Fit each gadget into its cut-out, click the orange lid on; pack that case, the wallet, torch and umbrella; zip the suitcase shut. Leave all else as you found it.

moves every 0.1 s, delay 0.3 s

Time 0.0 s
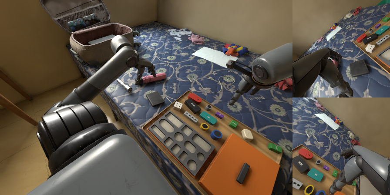C548 R597585336500600500576501565096t517487622i529606624m506607625r482607621e608543235 L499596378500600500424500435096t517513622i529394623m506393625r482393621e419592315 E549548

hold
R500498500 L500498500
R500493500e500493500 L500493500e500493500
R500486500e500485500 L500486500e500485499
R500479499e500479500 L500479500e500479499
R500475499e500477500 L499475499e500477501
R500474500e500477500 L500474500e500478502
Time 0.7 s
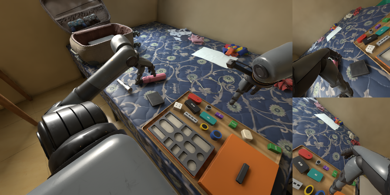C548 R597585336500600500576501565096t517487622i529606624m506607625r482607621e608543235 L499596378500600500424500435096t517513622i529394623m506393625r482393621e419592315 E549548

R500475500e500477500 L500475500e501478502
R500478500e500478500 L500478500e500478500
R500478500e500478500 L500478500e500478500
R500479500e500479500 L500479500e500479500
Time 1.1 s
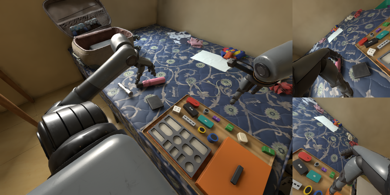C548 R597584336499600500576501565096t517487622i529606624m506607625r482607621e608542235 L499595378500600500425500434096t517513622i529394623m506393625r482393621e420592316 E549548

R500479500e500479500 L500479500e500479500
R500479500e500479500 L500479500e500479500
R500479500e500479500 L500479499e500479500
R500480500e500480500 L500480499e500480500
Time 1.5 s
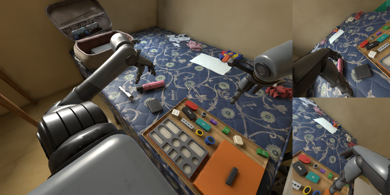C548 R597584336500600500576501565096t517487622i529606624m506607625r482607621e608542235 L499595378500600500424500434096t517513622i529394623m506393625r482393621e420592316 E549548

R500482500e500481500 L500482500e500481499
R500487500e500484500 L500487500e499482497
R500494500e500491500 L500494500e499489497
hold
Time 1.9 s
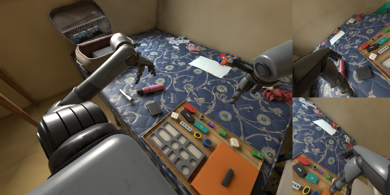C548 R597583336500600500576501565096t517487622i529606624m506607625r482607621e608543235 L499595378500600500424500434096t517513622i529394623m506393625r482393621e420593316 E549548

hold
hold
R500499499
hold
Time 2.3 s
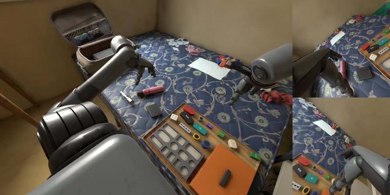C548 R597586336500600500576501565096t517487622i529606623m506607625r482607621e608543235 L499597378500600500424500435096t517513622i529394623m506393625r482393621e419592315 E549548

hold
Rr501485501
Rr504457493
Rr505438466
Rr503450449
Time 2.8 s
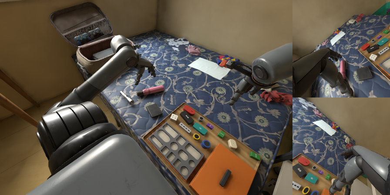C548 R597585336500600500576501565096t517487622i529606624m506607625r482606621e608543235 L499597378500600500424500434096t517513622i529394623m506393625r482393621e419592315 E549548

Rr501476457
hold
Rr500499493
Rr500501496
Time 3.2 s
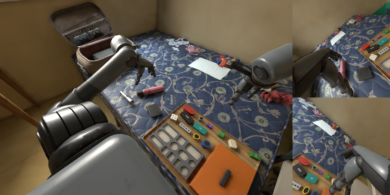C548 R597585336500600500576501565096t517487622i529606624m506607625r487541582e608543235 L499597378500600500424500434096t517513622i529394623m506393625r482393621e419592315 E549548

Rr500501497 E490500
E468501
E438501
E407502
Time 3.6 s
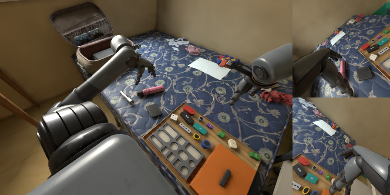C548 R596585336500600500576501565096t517487622i529606623m506607625r487540568e608543235 L499597378500600500425500434096t517513622i529394623m506393625r482393621e419592315 E549548

E380503
E359503
E346503
E342503
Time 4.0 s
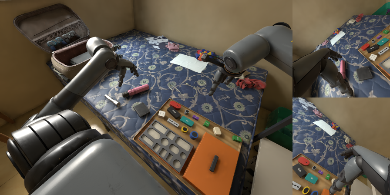C549 R565585358500600499554501584096t517487622i529606623m506607625r487540567e604543265 L459596372500600500446500416096t517513622i529394623m506393625r482393621e400592289 E533548

E346504
E359503
E380503
E408502
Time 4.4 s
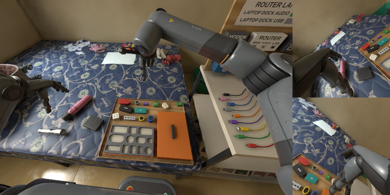C549 R475585372500600499491501600096t517487622i529606623m506607625r487540567e564543322 L384596317500600500509500400096t517513622i529394623m506393625r482393621e389592216 E495549

E440501
hold
hold
hold
